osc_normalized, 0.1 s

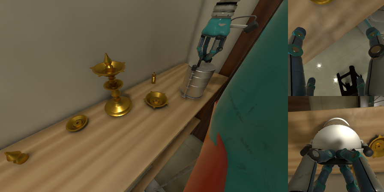R 214 -528 183, -2 -1 -100, 82 58 -2, 5, tips 0 -10 122, 8 0 123, 0 8 123, -8 0 123. L 251 382 168, -1 0 -100, 0 -100 0, 126, tips 0 73 123, 73 0 123, 0 -73 123, -73 0 123. Base. Head -48 41. Camera 132 -63 323, 50 -56 -66, -74 -67 0

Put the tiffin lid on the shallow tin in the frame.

[0.003, 0.000, -0.002, 0.000, 0.000, 0.000, 0.92, 0.000, 0.000, 0.000, 0.014, 0.000, 0.002, 0.000, 0.021, 0.007, -0.015, 0.000, 0.003, 0.000, 0.000, 0.000, 0.000, 0.000, 0.000, -1.00, 0.000, 0.000, 0.000, 0.000, 0.000, 0.000, 0.000, 0.000, 0.000, 0.000, 0.000, 0.000, 0.000, 0.000, 0.000, 0.000, 0.000]
